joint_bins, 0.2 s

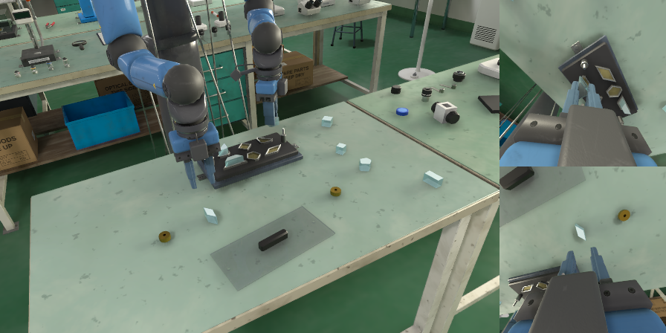R joints 3 -4 103 0 -99 14, 408 -229 108, 0 1 -100, -29 -96 -1, 31. L joints -35 -16 113 0 -97 70, 293 69 104, 0 1 -100, 58 -81 0, 18. Torso joints 819. Base. Camera 1024 -517 596, -68 46 -57, 60 79 -7

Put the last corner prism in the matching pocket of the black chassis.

132 133 123 127 129 117 83 114 130 114 128 140 138 2 128 128 128 128
